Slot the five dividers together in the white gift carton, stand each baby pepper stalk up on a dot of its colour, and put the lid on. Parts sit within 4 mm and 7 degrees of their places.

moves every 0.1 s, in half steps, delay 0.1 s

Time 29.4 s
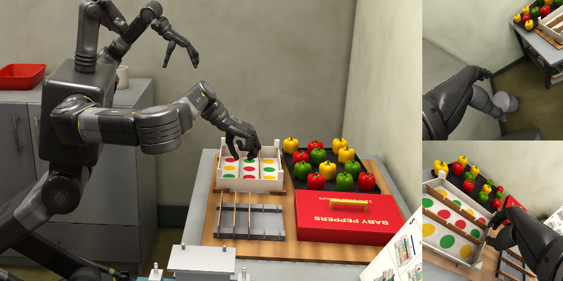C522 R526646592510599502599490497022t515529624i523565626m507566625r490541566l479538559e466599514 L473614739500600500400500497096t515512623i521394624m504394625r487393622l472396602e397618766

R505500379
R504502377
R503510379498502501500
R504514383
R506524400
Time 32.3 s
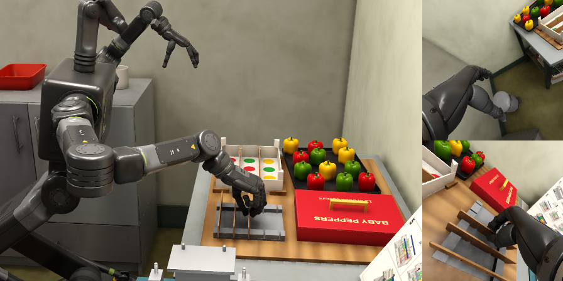C522 R527664548509600500600491497001t516537625i524552626m507553625r490541566l479539559e439611496 L473614739500600500400500497096t515512623i521394624m504394625r487393622l472396602e397617766

Rt502522490i497489494m499492494r500500497l501500497
Rt503524489i497488494m499490494l501501497
R500498500i497487494r500500497l501501497
Rr500500497
Rm499491495l502498500
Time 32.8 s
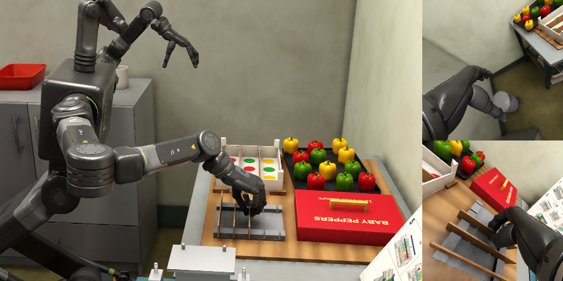C522 R527664548509600500600491497000t516540623i524552625m507552624r490541563l479540556e439611497 L473614739500600500400500497096t515512623i521394624m504394625r487393622l472396602e397617766

hold
Ri495489495
Rl501498502
hold
Rt502521491
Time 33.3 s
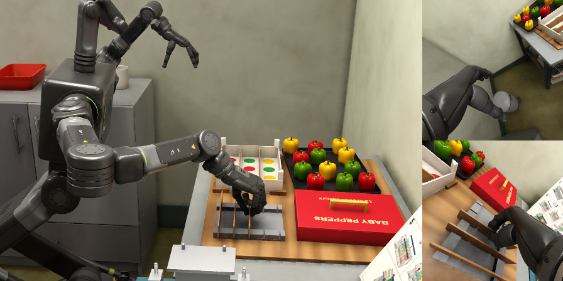C522 R527664548509600500600491497000t516540623i522552625m507552624r490540561l480537556e440611497 L473614739500600500400500497096t515512623i521394624m504394625r487393622l472396602e397617766

hold
hold
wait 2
R500482500
R500460500e500484500
R499432502500498500500
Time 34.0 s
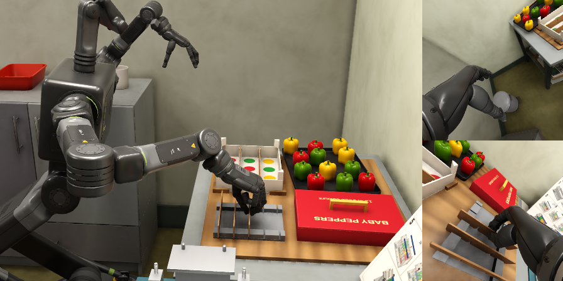C522 R528661548509600500600491497000t515540623i522552625m507552623r490540561l480536557e439610497 L473614739500600500400500497096t515512623i521394624m504394625r487393622l472396602e397617766

R500414508499494502500
R502408530499484502500
R505418553500474500500
R504440571500466500500
R506462578500462500500
